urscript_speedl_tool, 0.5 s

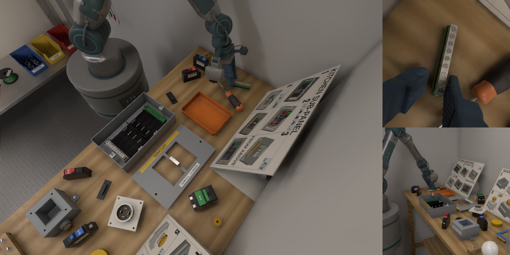R 168 689 569, 31 92 -25, -35 -14 -93, 24. Base. Camera 713, 0 89 45, 100 1 0

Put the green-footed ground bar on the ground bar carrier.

speedl(in_tool([0.050, 0.018, -0.105, -0.01, -0.05, -0.01]), a=5)
rq_move(186)
set_base([0.000, 0.000, 0.000])
